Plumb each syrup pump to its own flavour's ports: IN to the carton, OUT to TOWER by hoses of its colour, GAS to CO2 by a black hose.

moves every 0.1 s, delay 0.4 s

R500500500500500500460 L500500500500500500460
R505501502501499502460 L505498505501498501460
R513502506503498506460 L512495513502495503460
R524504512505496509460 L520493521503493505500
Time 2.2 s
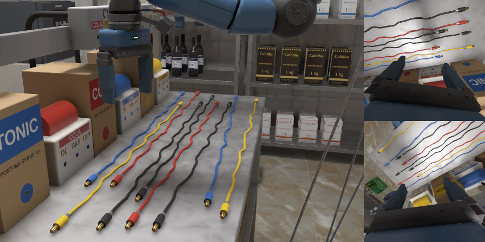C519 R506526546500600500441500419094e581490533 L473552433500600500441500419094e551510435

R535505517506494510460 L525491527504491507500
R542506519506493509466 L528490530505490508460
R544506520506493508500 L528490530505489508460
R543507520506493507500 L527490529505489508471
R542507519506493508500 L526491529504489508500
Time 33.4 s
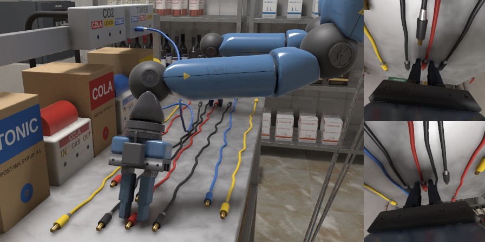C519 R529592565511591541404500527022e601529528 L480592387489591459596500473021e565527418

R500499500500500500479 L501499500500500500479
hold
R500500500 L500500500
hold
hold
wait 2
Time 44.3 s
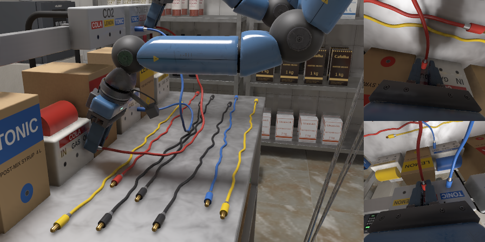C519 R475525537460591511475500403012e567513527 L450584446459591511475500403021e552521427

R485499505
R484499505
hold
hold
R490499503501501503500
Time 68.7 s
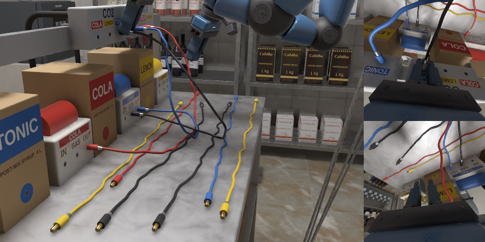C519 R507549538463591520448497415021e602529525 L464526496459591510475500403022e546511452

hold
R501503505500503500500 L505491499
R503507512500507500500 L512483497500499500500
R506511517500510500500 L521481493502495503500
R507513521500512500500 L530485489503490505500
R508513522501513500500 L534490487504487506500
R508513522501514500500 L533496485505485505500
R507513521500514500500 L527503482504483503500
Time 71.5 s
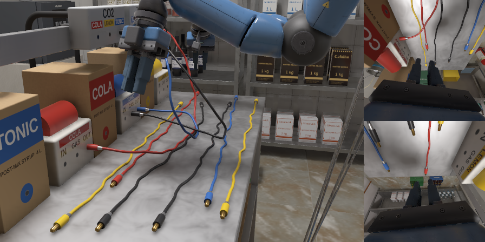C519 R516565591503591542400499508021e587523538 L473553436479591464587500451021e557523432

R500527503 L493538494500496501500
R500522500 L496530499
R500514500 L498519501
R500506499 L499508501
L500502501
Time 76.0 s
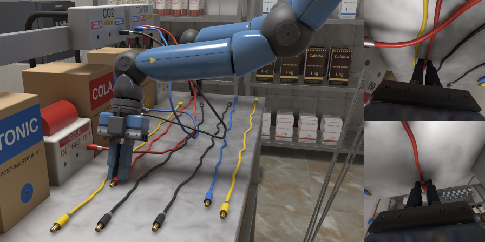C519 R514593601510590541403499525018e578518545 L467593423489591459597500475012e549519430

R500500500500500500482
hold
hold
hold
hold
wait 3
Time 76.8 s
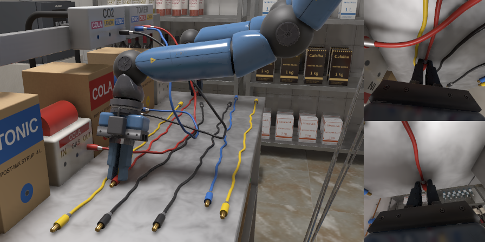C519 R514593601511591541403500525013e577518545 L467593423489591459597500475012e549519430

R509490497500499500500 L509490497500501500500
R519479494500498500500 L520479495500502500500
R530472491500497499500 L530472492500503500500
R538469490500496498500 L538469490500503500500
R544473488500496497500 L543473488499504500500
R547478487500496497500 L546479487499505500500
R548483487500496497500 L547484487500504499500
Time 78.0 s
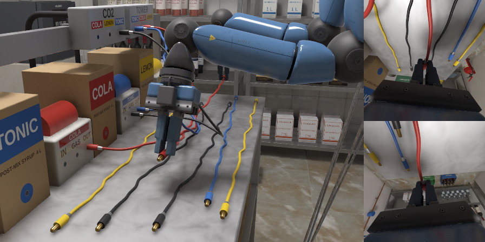C519 R544574593510591541401504515012e611530530 L497574415485591461594500465012e587531422

R535479477500490499500 L542479502499510499500
R523474470500486499500 L535474514499514500500
R507471467500484500500 L523471524500516500500
R495471468500484501500 L513472530500516499500
R491478475499487501500 L506478527500513499500
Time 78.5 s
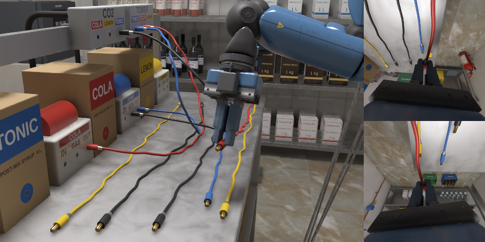C519 R570566584508590542400508503012e633530517 L524566410480591463589500454012e614528416

R493487484499492501500 L502486519501509499500
R496494492499496501500 L500493510
L500498503500501500500
hold
hold
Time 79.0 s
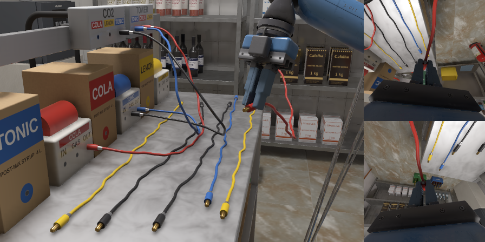C519 R572552568495590543403506476012e644528516 L534552423471590469573500432012e618527409

hold
hold
hold
hold
B501500500
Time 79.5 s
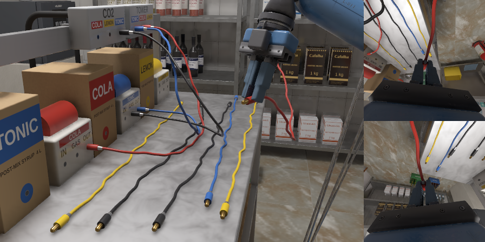C519 R571551567494591542404506474012e644528516 L534551424470591470571500430012e617527408

B507501500
B517502501
B525503501
R495501500500500499500 B529503501
B527503501
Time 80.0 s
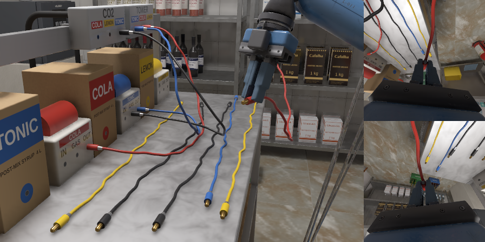C519 R571551567494591542404505474012e643528516 L533551424470591470571500430012e616527409

B520502501
B508501501
hold
hold
hold
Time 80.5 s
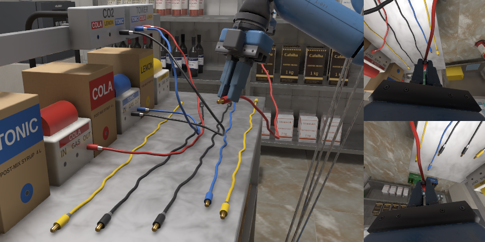C519 R555551569494591542404506474012e629528519 L519551426471591469572499430012e603527411

hold
hold
hold
hold
hold
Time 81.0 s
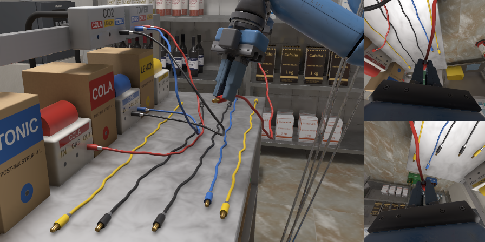C519 R557550569493590542404505473012e629528518 L521551426470590470572500430012e603527410

hold
hold
R491496489500497501500 L491503499500503500500
R480491477499494502500 L482507498500506500500
R473487467499491503500 L476509497500508500500
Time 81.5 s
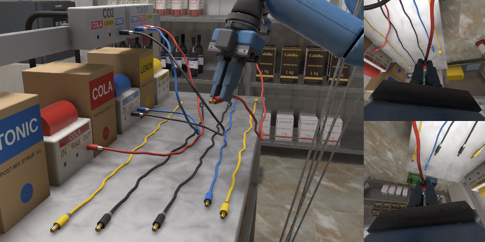C519 R556551569494591542404506473012e629528519 L519551426471591469572500430012e603527411

R468485460499490505500 L472510497500510500500
R466484457498489508500 L471512496500510500500
R466483456498488510500 L471512496500510501500
R466483456498488509500 L471511497500511501500
R465483456498489508500 L471511497500511500500
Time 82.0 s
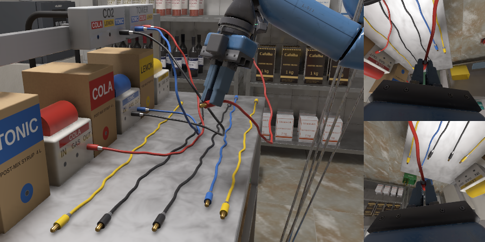C519 R547546557486590541407502463012e625529526 L511554425468591473564500424012e599528415

R465484456497489508500 L471511496500511500500
R465484455496488508500 L472511496500511500500
R466483455496488506500 L474510495500510501500
R467483455496488504500 L477508495500510501500
R467483455496488504500 L480506494500511500500
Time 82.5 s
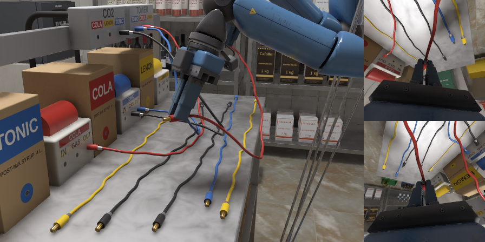C519 R528537533464587533418487445012e612531529 L495561423463591480547500412012e591530421

R468483455497488504500 L482506493500511500500
R468484456497488502500 L484504493500511500500
R468484456497489501500 L487503492500511500500
R468485456497488499500 L489502491500511500500
R468489456498487497500 L490501491500510500500
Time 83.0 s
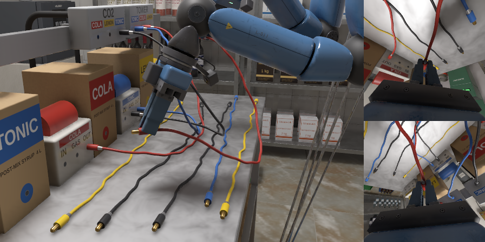C519 R510528508450585517434475429012e593530521 L481566420459590488528500404012e582531423

R467502461498486497500 L492500491500510500500
R466517467497485498500 L494500490500511501500
R470532479496486500500 L494499491500511501500
R476543491495488501500 L494499491500510500500
R481549498496490502500 L493500491500510500500
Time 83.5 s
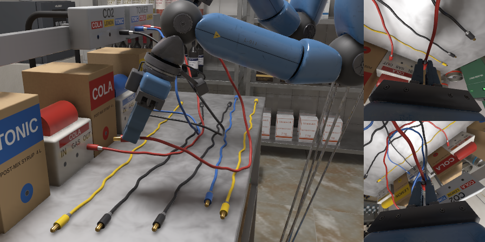C519 R492521483449586502451473417012e573523510 L474568415458591497508500400012e577531423

R484549501497493502500 L491502492500511500500
R487548501498495501500 L486505493500510500500
R489547502498496501500 L481508495500509500500
R491547503 L479510499499506500500
R492546504 L478511503499503500500
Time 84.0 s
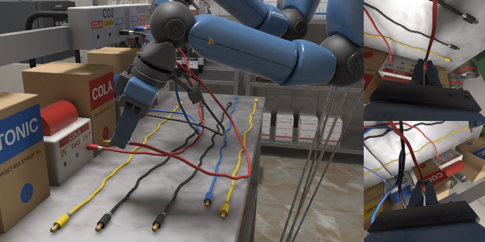C519 R478542474451586485472468410012e574524513 L470568410457590506486500401012e571531421

R493545504 L478512506500501500500
R494543504 L480512506
R496532503 L485509504
R498520502 L490505503
R499510501
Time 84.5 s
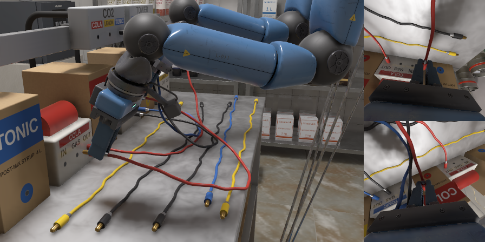C519 R472568475451585481476466409012e575525515 L459573409459590511474500403012e560529419

hold
hold
L500500500
hold
hold
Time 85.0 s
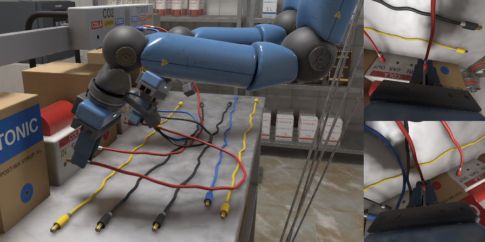C519 R470581476451585481476466409012e573524515 L453577410459590511475500403012e556528419

hold
R495502491
R489505482500501499500
R486505478500502499500
R486505480
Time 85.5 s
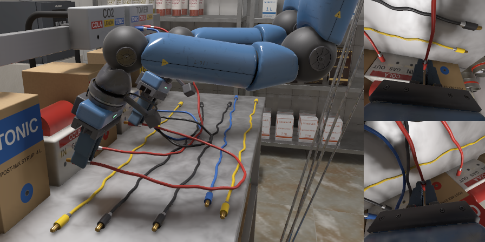C519 R470580476451585481476466409012e573524515 L453577410459590511475500403012e556528419

R487504488
R489503496
R490503502
R489502504
R488500503500501501500
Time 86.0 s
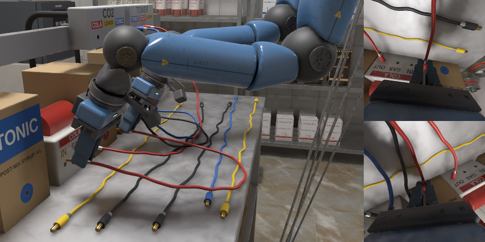C519 R463583467451585482474466410012e564519509 L453577410459590511475500403012e556528419

R489499503500501502500
R491499502
hold
hold
hold
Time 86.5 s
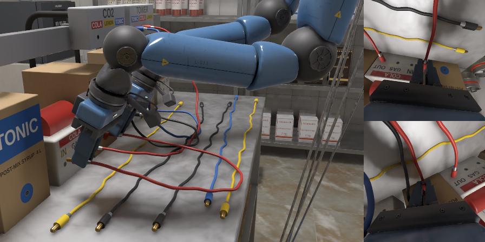C519 R458584467451585482474466410012e558515508 L453577411458590511475500403012e556528419

R490498502
R486497504500500502500
R484496504500501503500
R481496505500501505500
R480496505
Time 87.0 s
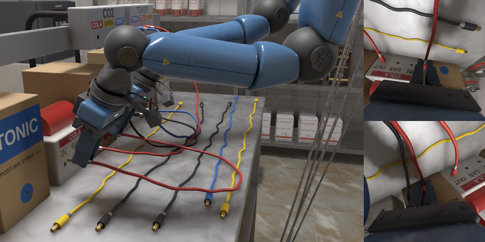C519 R457584467451585482474466410012e557515507 L454577410458590511475500403012e556528419

R482495504
R482495504
hold
hold
R489497502500502503500
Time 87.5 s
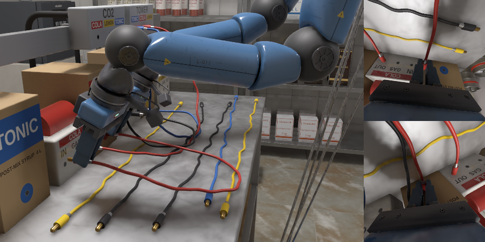C519 R456584468451585481475465410012e555513507 L454577410458590511475500403012e556528418

R495498501500502501500
R499499500500501500500
R502499499
hold
R500499500
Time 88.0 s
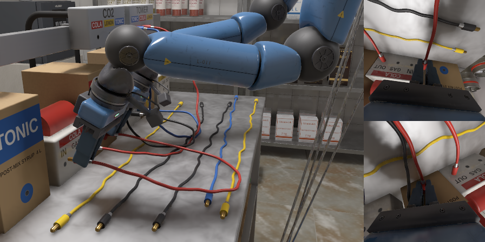C519 R456584468451585481474466410012e556514508 L454577410458590511475500403012e556528419

hold
hold
hold
hold
hold
